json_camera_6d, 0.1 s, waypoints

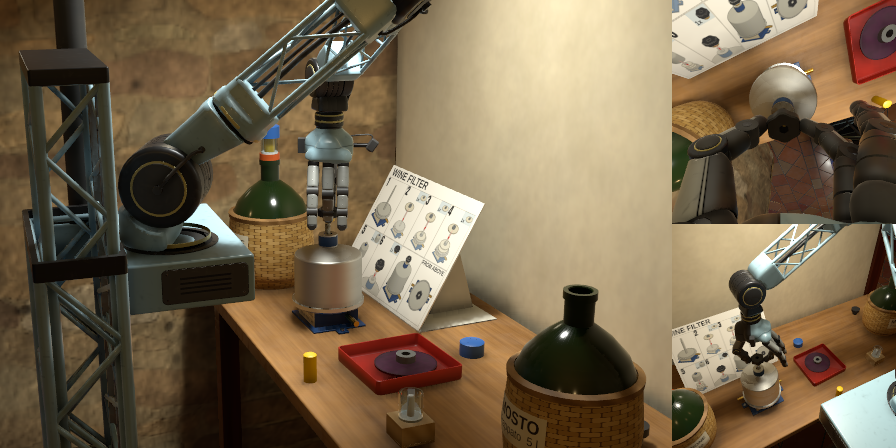R -15 -32 2063, -1 96 27, -3 27 -96, 40, tips 0 -33 175, 30 95 176, 0 30 178, -30 94 176. Camera 774, 0 -96 -27
{"arm": {"position": [-0.015, -0.032, 2.063], "rotation": [1.000, 0.014, -0.027, -0.030, 0.275, -0.961], "gripper": 0.040, "thumb": [0.000, -0.033, 0.175], "index": [0.030, 0.095, 0.176], "middle": [0.000, 0.030, 0.178], "ring": [-0.030, 0.094, 0.176]}}

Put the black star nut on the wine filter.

{"arm": {"position": [-0.015, -0.025, 2.065], "rotation": [0.999, 0.016, -0.039, -0.042, 0.273, -0.961], "gripper": 0.026, "thumb": [0.000, -0.023, 0.172], "index": [0.030, 0.095, 0.176], "middle": [0.000, 0.013, 0.172], "ring": [-0.030, 0.094, 0.176]}}
